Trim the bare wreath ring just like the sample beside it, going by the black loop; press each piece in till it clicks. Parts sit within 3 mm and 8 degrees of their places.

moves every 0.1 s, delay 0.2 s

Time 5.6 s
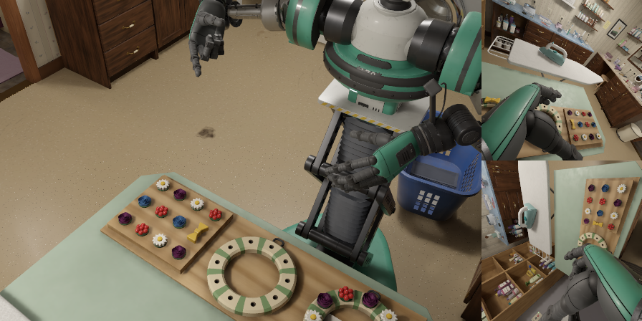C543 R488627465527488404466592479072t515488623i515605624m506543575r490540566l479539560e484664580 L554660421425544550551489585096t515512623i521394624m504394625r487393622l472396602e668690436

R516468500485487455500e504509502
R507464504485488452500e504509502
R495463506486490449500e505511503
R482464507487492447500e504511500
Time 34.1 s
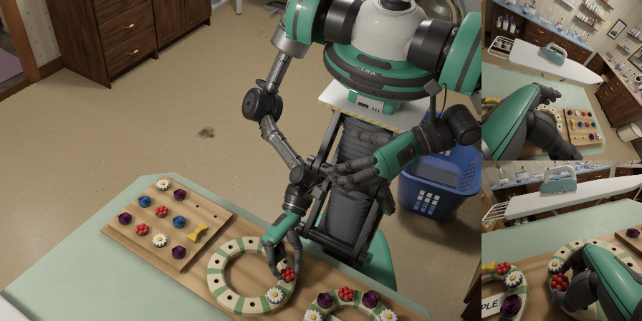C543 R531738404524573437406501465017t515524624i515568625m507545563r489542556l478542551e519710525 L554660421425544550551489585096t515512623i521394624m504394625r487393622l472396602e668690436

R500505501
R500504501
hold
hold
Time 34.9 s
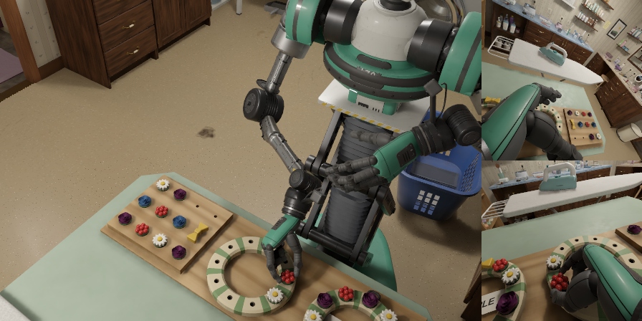C543 R531741404524573437406501465017t515524624i515568625m507545563r489542556l478542551e520710526 L554660421425544550551489585096t515512623i521394624m504394625r487393622l472396602e668690436

R500501500t503531489i506470488
R500503500t503532489i506469488
R500505500r500501500
R500507501
R500508501
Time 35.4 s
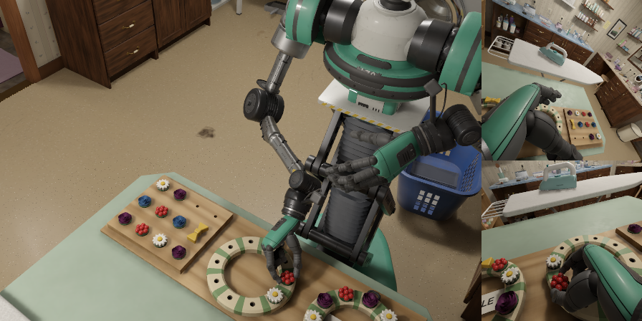C543 R531742404524573437406501465017t515525624i514568625m507545563r489542556l478542551e520710526 L554660421425544550551489585096t515512623i521394624m504394625r487393622l472396602e668690436

R499510502
R499512502
R499511502501500500500
hold
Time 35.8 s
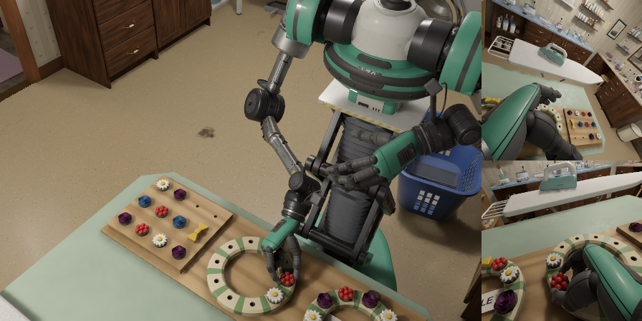C543 R531743404525573436406501465016t516525624i515568625m507545563r490543556l478542551e520711526 L555660421425544550551489585096t515512623i521394624m504394625r487393622l472396602e668690436

hold
R500509502t500524492i504476492
R500507502t500508498i502491498
R500505502t500499500i500501500
R500503502t500499500
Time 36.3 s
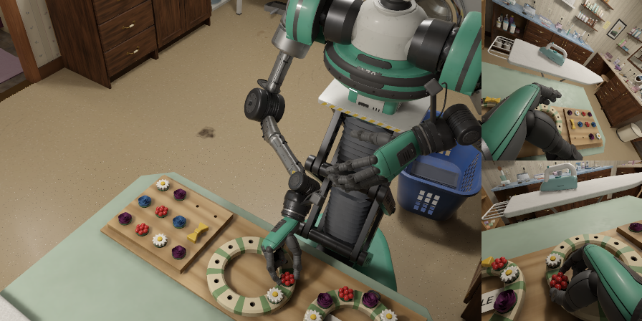C543 R531743404524572435406500465017t517525624i515568625m507545563r490543556l478542551e520711526 L555660421425544550551489585096t515512623i521394624m504394625r487393622l472396602e668690436

R500501501501500500500t499498500i499501500
R499499501t499498500i499502500
R499494501t499494500i499505500m500499502r500499501l500499501
R498488501t499492500i500510500m500499505r500500503l500500503e494496499
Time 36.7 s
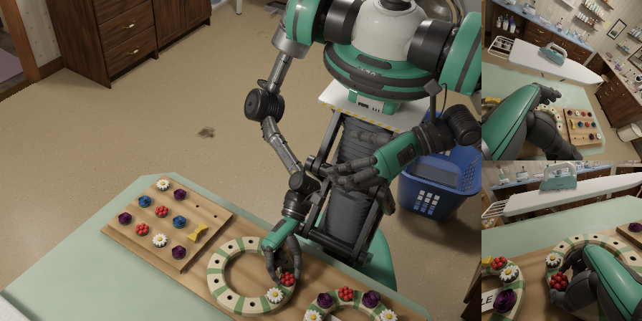C543 R531743405524573436406500465020t517522624i515570625m507545563r490543556l478542551e520711526 L555660421425544550551489585096t515512623i521394624m504394625r487393622l472396602e668690436

R492480503500502500500t499493500i500508500m500498507r500499504l500499504
R483477507500503500500t499496500i501504500m500499507r500499503l501498506
R469484513500505500500m500500506r500497504
R455492518500506500500r500498504l501499502e480495519
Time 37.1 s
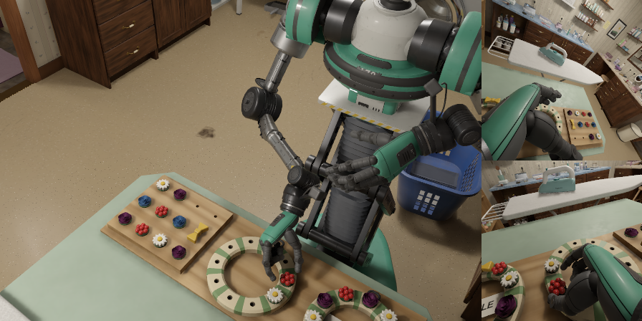C543 R529738406523573436406500466031t516515624i515579625m507543569r490542559l478541554e518710526 L555660421425544550551489585096t515512623i521394624m504394625r487393622l472396602e668690436

R448498521500506500500l500500502e478494522
R446499521500506500500m500500501r500500502e478493522
R447500521500507500500r500500502e481493522
R447500521500507500500r500500502l501500501e482492521
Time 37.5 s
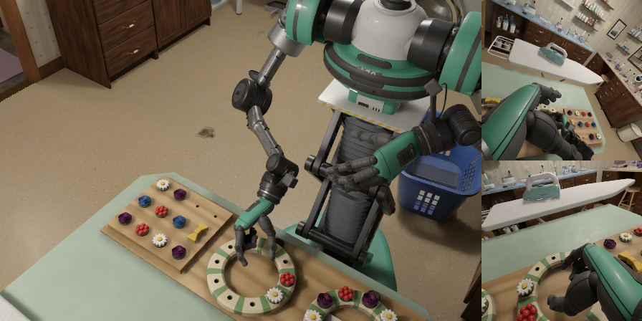C543 R511735413518573434404500474032t515514624i515579625m507544573r490540564l478540558e512708533 L554660421425544550551489585096t515512623i521394624m504394625r487393622l472396602e668690436

R448499521500507500500e484491520
R447499521500507500500e484490519
R447499521500507500500e485489518
R447501522500507500500e486489516
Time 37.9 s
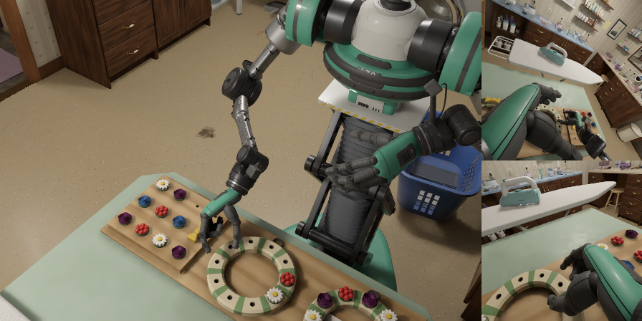C543 R490735421512573433401501483032t515514624i515579625m507543574r490540566l479540560e504705542 L555660421425544550551489585096t515512623i521394624m504394625r487393622l472396602e668690436

R448500521500507500500e487489515
R449500521500507500500
R453500518500506500500
R461503516500505500500
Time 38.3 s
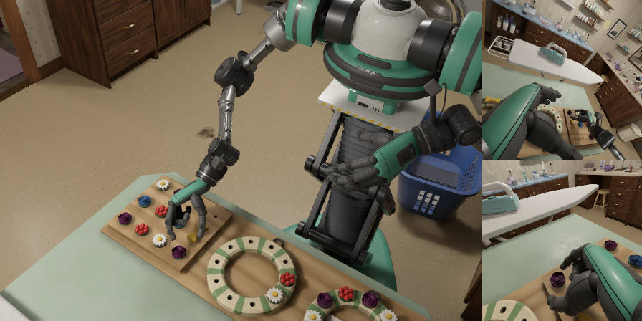C543 R468735430506573432400501492032t515514624i515579625m507543574r490540566l479540560e498700549 L554660421425544550551489585096t515512623i521394624m504394625r487393622l472396602e668690436

R474506511500504500500
R485508507
R494506502
R498503501
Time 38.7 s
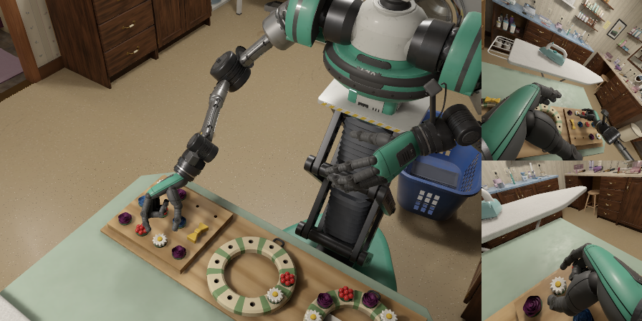C543 R454737436502573432400501499032t515514624i515579625m507543574r490540566l479540560e496698552 L554660421425544550551489585096t515512623i521394624m504394625r487393622l472396602e668690436

hold
hold
R500499500500501500500
hold
hold
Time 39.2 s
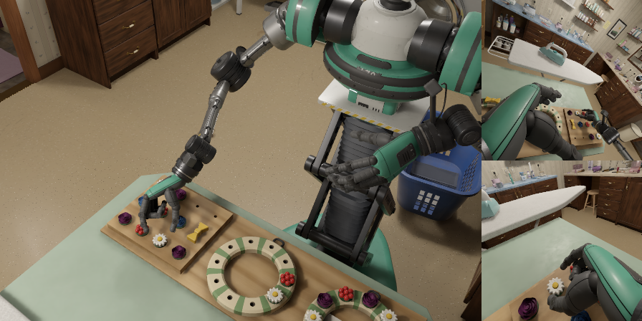C543 R453738436501573432400501499032t515514624i515579625m507543574r490540566l479540560e496698552 L554660421425544550551489585096t515512623i521394624m504394625r487393622l472396602e668690436

R501508495t500505500i500495500
R501516491
R501518491i500495500e504504489
R500512495500500501500t500504500i500496500
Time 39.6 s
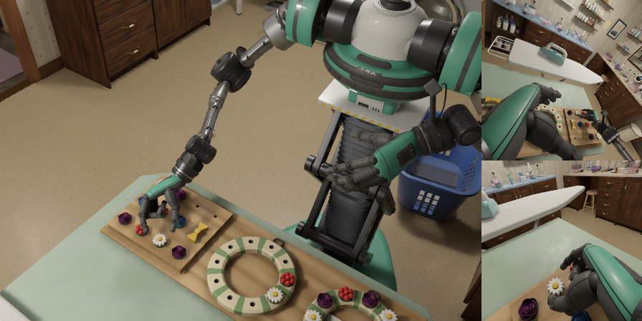C543 R453739436501573432400501500031t515515624i515578625m507543574r490540566l479540560e496698551 L554660421425544550551489585096t515512623i521394624m504394625r487393622l472396602e668690436

R500506499t500504500i500496500
R501503500t499504500i499496500
Rt499504500i499496500
R500500500t500504500i500496500
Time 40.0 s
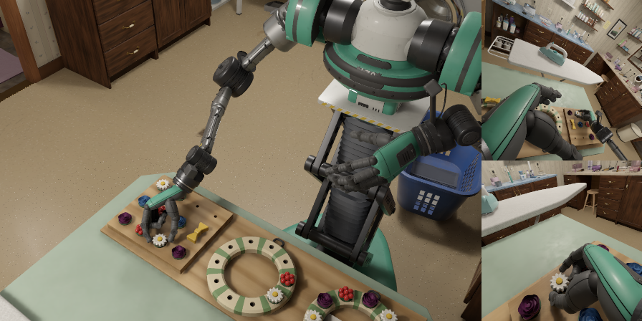C543 R453744433500573432400500500022t516520624i515572625m507543574r490540566l479540560e498700548 L554660421425544550551489585096t515512623i521394624m504394625r487393622l472396602e668690436

Rt500499500i500499500
Rt500505499i501494499l500500499
Rt501511497i502488497m500500497r500500497l500500497
Rt501516496i502485496
Rm500500497r500500497
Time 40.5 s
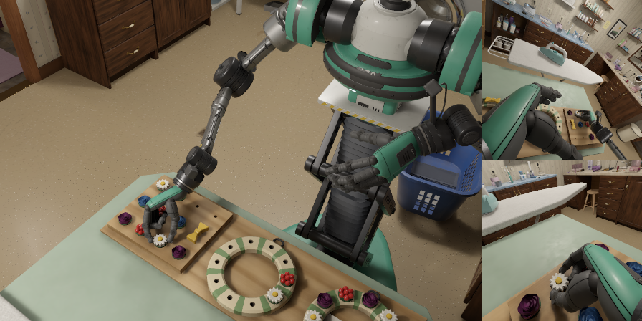C543 R453744433500573432400500500018t515523624i515569625m507543574r490540566l479540559e498700548 L554660421425544550551489585096t515512623i521394624m504394625r487393622l472396602e668690436

R500495500t501515497i502486497m500500497r500500497l501501498
R500485500m500500497l501501498
R505475499m500500497r500500497l501501498
R515470497i501486496m500500497r500501497l500500498
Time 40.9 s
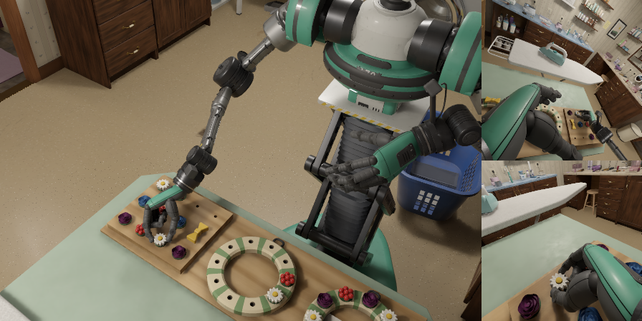C543 R453743433500573432400500500015t515526624i516567625m507543570r490540562l479540556e498700548 L554660421425544550551489585096t515512623i521394624m504394625r487393622l472396602e668690436

R529475495
R542485492500499500500m500500497r500501497l500500498e506505497
R550495490e510509494
R552498490500499500500e513511492
